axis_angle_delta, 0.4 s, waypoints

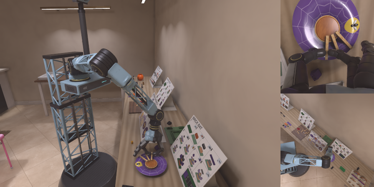R 734 -45 26, 3 -27 -96, -90 -43 8, 3, tips 0 -16 158, 30 109 168, 0 11 160, -30 110 169. Base. Camera 1153 -839 792, -50 80 -34, 85 53 -2

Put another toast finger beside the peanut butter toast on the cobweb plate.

position: 0.0 0.0 0.0; gripper: 0.4; thumb: 0.0 -0.1 0.0; index: 0.0 0.0 0.0; middle: 0.0 0.0 0.0; ring: 0.0 0.0 0.0
